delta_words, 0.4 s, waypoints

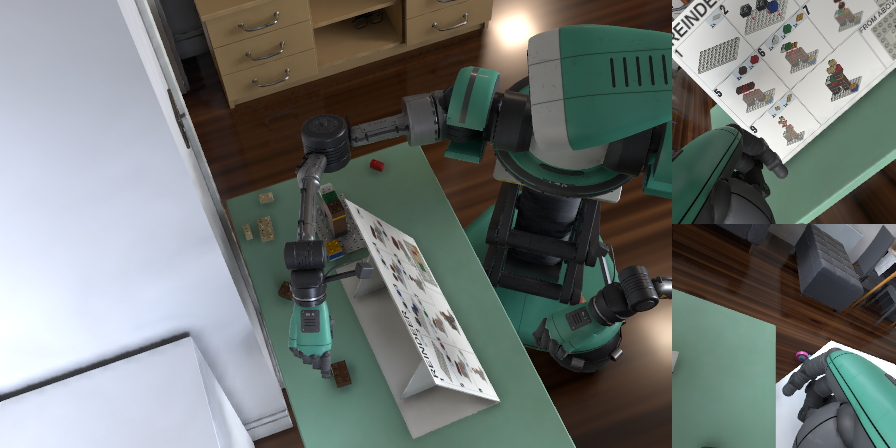R -128 1357 569, 6 100 0, -5 0 -100, 41, tips 15 8 124, 15 85 125, 7 44 74, -10 40 66, -21 39 59. L 308 1424 612, -3 100 1, 97 3 24, 30, tips 15 -16 124, 15 -77 125, 7 -44 74, -10 -40 66, -22 -39 59. Base. Camera 1546, -7 84 53, 100 8 0

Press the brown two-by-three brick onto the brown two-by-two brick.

R left 33 down 80 away 26 ccw 17 tipleft 3 open 1t500500500i500500500m500500500r500500500l500500499 L right 0 close 1t500500500i500499500m500500500r500500500l500500500 B500500500
